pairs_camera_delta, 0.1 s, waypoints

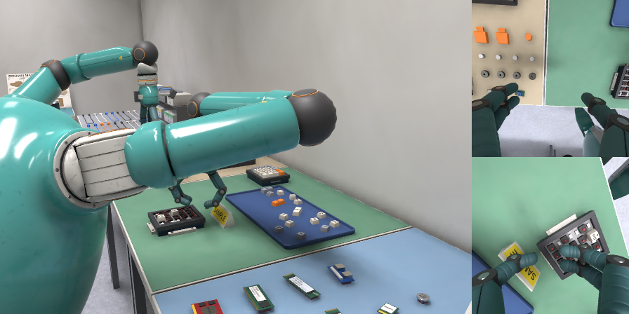R -94 116 972, -10 96 26, -99 -11 4, 30, tips 0 -27 133, 12 21 130, -12 21 130. L -248 -65 1213, 3 96 26, 40 23 -89, 97, tips 0 58 145, 12 -57 146, -12 -57 147. Base. Camera 417, -3 -97 -26

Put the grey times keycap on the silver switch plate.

R: position x=+110 y=+3 z=-23 rotation rx=-0.6 ry=+28.0 rz=+3.4 grip=-4 thumb thumb_x=+0 thumb_y=+4 thumb_z=-3 index index_x=+0 index_y=+0 index_z=+0 middle middle_x=+0 middle_y=+0 middle_z=+0 | L: position x=+0 y=+0 z=+0 rotation rx=-0.6 ry=+0.1 rz=+0.1 grip=+1 thumb thumb_x=+0 thumb_y=+1 thumb_z=+1 index index_x=+0 index_y=+0 index_z=+0 middle middle_x=+0 middle_y=-1 middle_z=+0 | base forward=+0 left=+0 turn_left=+0.0
